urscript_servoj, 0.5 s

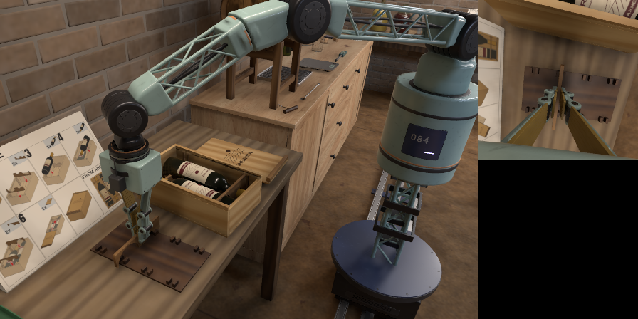R joints 36 77 41 0 62 -35, 908 -631 48, 0 0 -100, 1 100 0, 7. Torso joints 241. Camera 1475 -87 730, -78 -36 -52, -44 90 3
servoj([0.6233, 1.3505, 0.7073, 0.0004, 1.0820, -0.6155])
rq_move(245)
set_torso([0.241])

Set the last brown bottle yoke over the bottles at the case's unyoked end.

servoj([0.6235, 1.3212, 0.7151, 0.0004, 1.1038, -0.6157])
rq_move(255)
